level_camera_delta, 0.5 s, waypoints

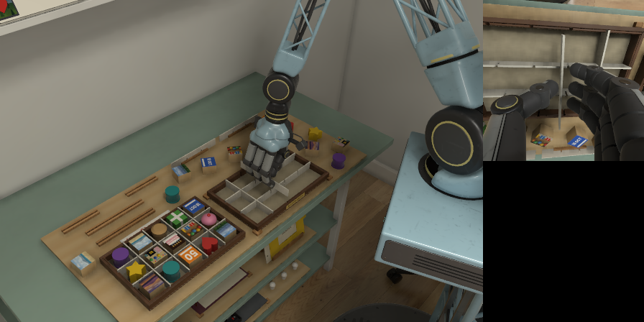R 90 910 1069, -7 99 -7, -69 -10 -71, 14, tips 0 -20 175, 30 17 178, 0 18 178, -30 17 178. Base. Camera 987, 1 63 78, 100 -2 0

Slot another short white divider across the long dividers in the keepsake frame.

R500509500500500500499t500499500i500500500m500498500r500499500 B500500500
